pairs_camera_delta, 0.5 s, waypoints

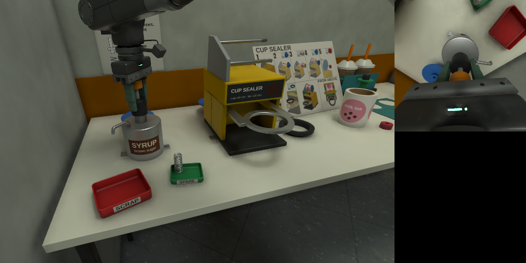R -166 -79 596, 1 88 48, -33 46 -83, 44. Camera 372, -2 -88 -48

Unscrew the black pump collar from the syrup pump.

position x=-1 y=-3 z=-3 rotation rx=-0.3 ry=-12.7 rz=-7.0 grip=-10
